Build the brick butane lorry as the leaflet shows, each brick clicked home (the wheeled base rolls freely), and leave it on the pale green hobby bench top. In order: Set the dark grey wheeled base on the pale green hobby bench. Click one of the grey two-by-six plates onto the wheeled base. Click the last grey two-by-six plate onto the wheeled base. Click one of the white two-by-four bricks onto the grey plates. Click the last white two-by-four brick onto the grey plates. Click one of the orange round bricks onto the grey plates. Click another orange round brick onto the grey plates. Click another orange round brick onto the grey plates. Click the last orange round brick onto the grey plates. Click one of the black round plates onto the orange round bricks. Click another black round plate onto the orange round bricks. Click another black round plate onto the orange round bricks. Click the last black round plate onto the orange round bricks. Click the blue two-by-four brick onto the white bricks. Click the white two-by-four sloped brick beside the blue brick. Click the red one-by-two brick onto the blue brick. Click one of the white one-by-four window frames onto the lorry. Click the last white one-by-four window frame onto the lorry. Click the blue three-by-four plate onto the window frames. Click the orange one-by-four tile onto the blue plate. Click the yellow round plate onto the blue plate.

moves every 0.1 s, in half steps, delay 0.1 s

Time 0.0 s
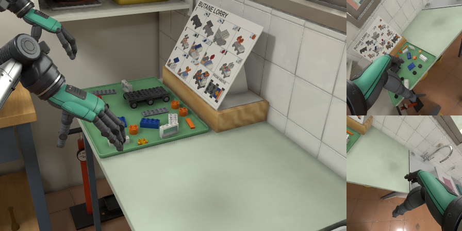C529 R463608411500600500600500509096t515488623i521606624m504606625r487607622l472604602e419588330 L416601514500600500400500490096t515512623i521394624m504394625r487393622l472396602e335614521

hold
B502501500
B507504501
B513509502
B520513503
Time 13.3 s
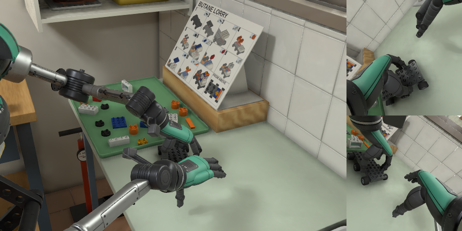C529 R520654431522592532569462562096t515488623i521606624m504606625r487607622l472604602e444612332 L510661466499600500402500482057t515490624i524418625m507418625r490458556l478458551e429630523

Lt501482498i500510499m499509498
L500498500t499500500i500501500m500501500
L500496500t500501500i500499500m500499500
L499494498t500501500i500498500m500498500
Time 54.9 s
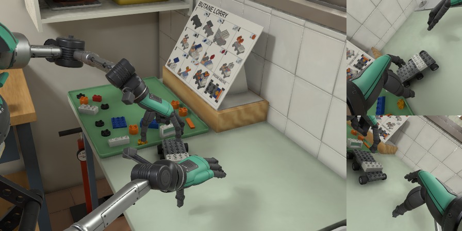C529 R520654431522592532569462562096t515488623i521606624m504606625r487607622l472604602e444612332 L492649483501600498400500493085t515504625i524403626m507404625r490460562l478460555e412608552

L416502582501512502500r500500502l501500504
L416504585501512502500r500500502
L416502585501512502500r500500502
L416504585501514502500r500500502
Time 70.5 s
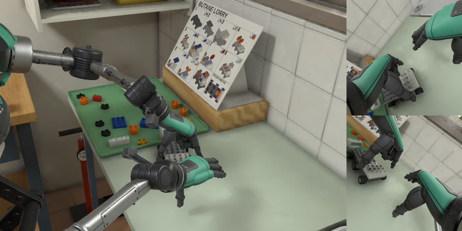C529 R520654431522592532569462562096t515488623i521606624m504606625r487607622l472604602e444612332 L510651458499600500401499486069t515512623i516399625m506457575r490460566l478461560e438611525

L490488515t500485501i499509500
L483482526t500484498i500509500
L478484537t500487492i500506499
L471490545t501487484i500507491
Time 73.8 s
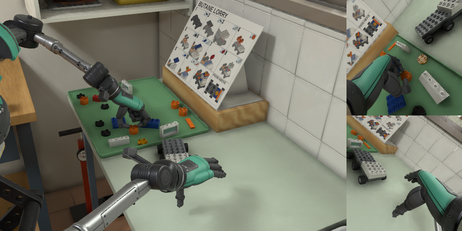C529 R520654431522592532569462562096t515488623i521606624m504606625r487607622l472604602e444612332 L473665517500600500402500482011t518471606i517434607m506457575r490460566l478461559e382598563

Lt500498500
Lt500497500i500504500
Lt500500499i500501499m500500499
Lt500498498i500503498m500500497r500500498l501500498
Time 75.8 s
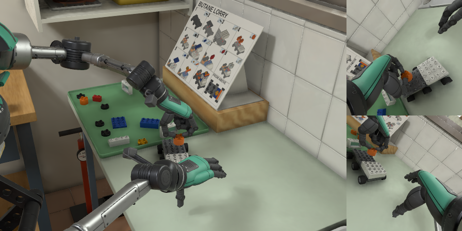C529 R521654431522592531569462562096t515488623i521606624m504606625r487607622l472604602e444612332 L510652480499600500401499488008t517470606i518438608m506456568r490459561l479460555e427611540

L502512499i500503499m500500499r500499499
L500506500
Lm500500501
Lr500500501
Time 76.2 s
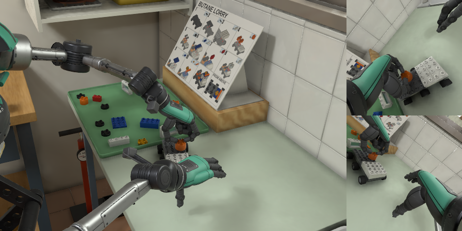C529 R520654431522592531569462562096t515488623i521606624m504606625r487607622l472604602e444612332 L511654480500600499401500488008t517470607i518438608m506456567r490458560l478460554e427611539

hold
hold
L500500500499502498500
L499502498498502497500
hold
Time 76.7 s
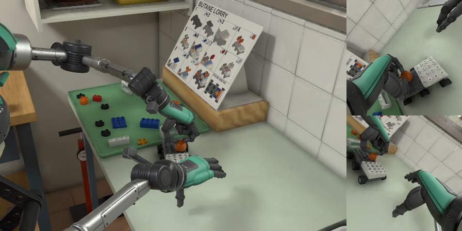C529 R520654431522592532569462562096t515488623i521606624m504606625r487607622l472604602e444612332 L511655480501600499401501489008t517470607i518438608m506456568r490458560l478460554e427611540

L500502500
L500504500
L500506500
hold
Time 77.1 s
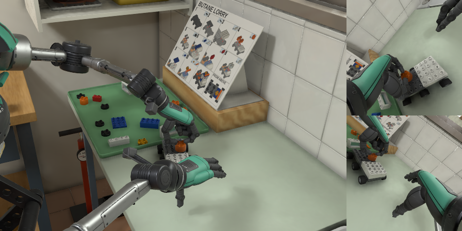C529 R520654431522592532569462562096t515488623i521606624m504606625r487607622l472604602e444612332 L511656480501600498401501489008t517469607i518438608m506456568r490458560l478460554e426612540

hold
L498510501
L498518501
L498522501
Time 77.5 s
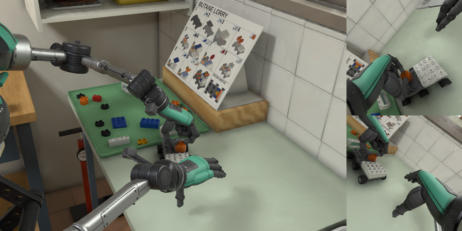C529 R520654431522592532569462562096t515488623i521606624m504606625r487607622l472604602e444612332 L511656479502600498401502489008t517469606i518438608m506456568r490458560l478460554e426612540

L498526501
L500522500500500504500i501504499
L499520503500500507500m500500499r500500499
L499520503499500510500i501505499
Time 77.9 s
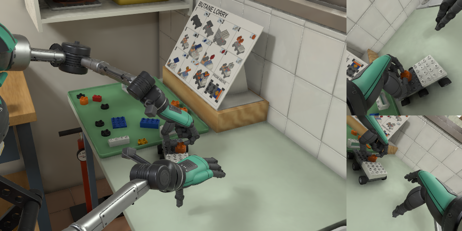C529 R520654431522592532569462562096t515488623i521606624m504606625r487607622l472604602e444612332 L511657479501600498401501489008t518469606i518437607m506456568r490458560l478460554e426613539

L499520503501500509500t500498500m500500498r499500498l500499499
Lm500500498l500499498
Lr500499498
L499514503501500502500m500500499
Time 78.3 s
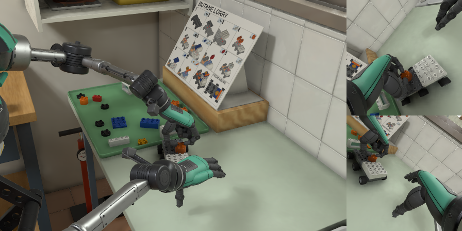C529 R520654431522592532569462562096t515488623i521606624m504606625r487607622l472604602e444612332 L511657479499600497401498489008t518469606i518437606m506456566r490458559l478459553e427613539

L499506503502500499500
L499502503501498497500
L498500501501498495500
L498500501
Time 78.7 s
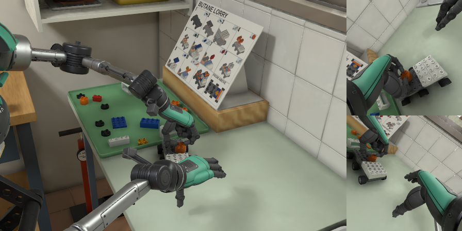C529 R520654431522592532569462562096t515488623i521606624m504606625r487607622l472604602e444612332 L511657479501600498401501488008t518470607i518438608m506456565r490458558l478459552e426613540

hold
Lt500498499
Lt500499499i500503499m500500501r500501501l501500501
hold
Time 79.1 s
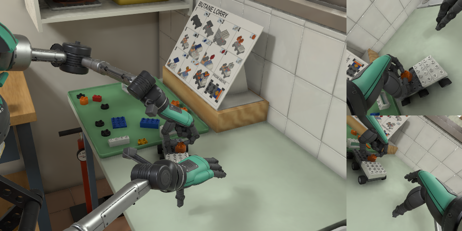C529 R520654431522592532569462562096t515488623i521606624m504606625r487607622l472604602e444612332 L511657479502600498401501488008t518469607i518438608m506456565r490458558l478459552e426613540

L498498501t500499500i500501500r500500501l500500501
Lt500501500i500499500m500500499r500499499l499500499
L499496498t500502500m500500499
L499492498500502500500t500503500i500497500l500500499
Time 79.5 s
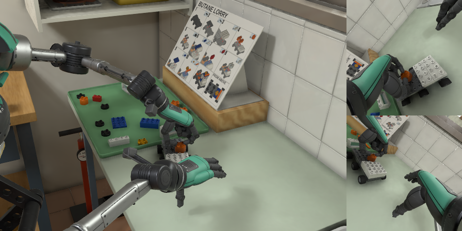C529 R520654431522592531569462562096t515488623i521606624m504606625r487607622l472604602e444612332 L510656480501600499401501488009t517470607i518437608m506456565r490458558l478459552e426613540

L495478503500504500500t500503500i500497500
L488464514500508500500t499506501i499494500m500501503r500500502l501501502
L464468538500520500500t499504500i499495500m500501506l501502503
L442484563500534500500m500500506r500503504l501502503
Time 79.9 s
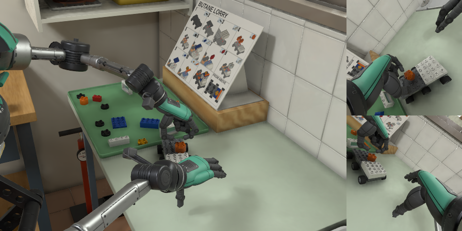C529 R521654431522592532569462562096t515488623i521606624m504606625r487607622l472604602e444612332 L507651483501600499400501496017t517476607i517431608m506457568r490458559l478460554e422610544

L425496577500542500500m500500505r500502504l500501505e400468578
L421502582500546500500m500500504r500501502l500500504
L419504583501546502500r500500502
L421506582501546502500r500500502l501500502
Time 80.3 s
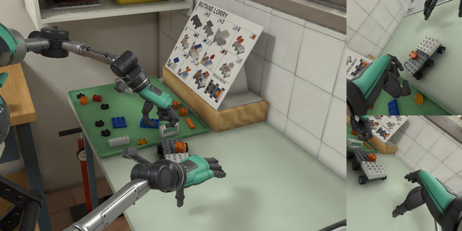C529 R520654431522592532569462562096t515488623i521606624m504606625r487607622l472604602e444612332 L493651497502600499403502523018t516476607i517430608m506457573r490460563l478461558e406605556

L420506580499546503500
L419508583499548503500r500500502
L419508583501548502500
L420506585501546502500
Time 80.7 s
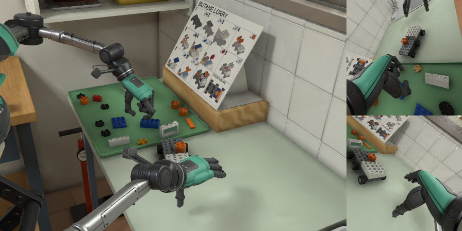C529 R520654431522592532569462562096t515488623i521606624m504606625r487607622l472604602e444612332 L474652515500600499418501557018t516476607i517430608m506457574r491460565l479461560e379594564

L420506585501546502500
L419506583499546503500
L421506582498548501500
L420508580500548500500
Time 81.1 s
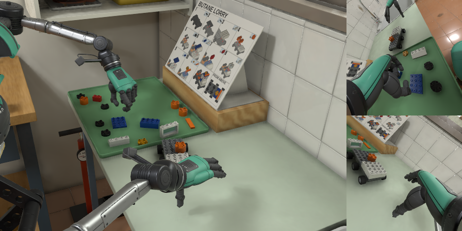C529 R520654431522592532569462562096t515488623i521606624m504606625r487607622l472604602e444612332 L460653530500600499438501578018t516476607i517430608m506457574r491460565l479461560e368587563

L418508581501548502500
L418508581502546503500e475490494
L419508583499546503500e481498495
L419506583499548503500
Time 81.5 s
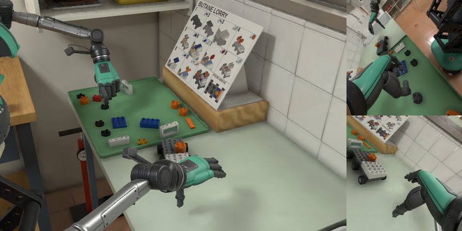C529 R520654431522592532569462562096t515488623i521606624m504606625r487607622l472604602e444612332 L443655546501600500467500594018t516476607i517430608m506457574r491460565l479461560e361583562

L418508581501548502500
L421512578502544503500
L434518565502538503500
L450524549499528503500
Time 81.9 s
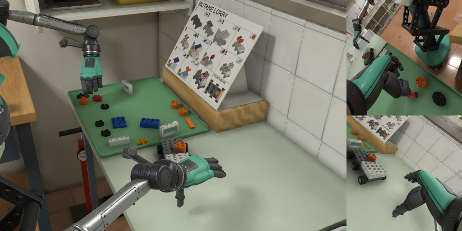C529 R520654431522592532569462562096t515488623i521606624m504606625r487607622l472604602e444612332 L427657562501600500498500600018t516476607i517430608m506457574r491460565l479461560e358582561

L472530528499516503500
L490532511
L498522501
hold
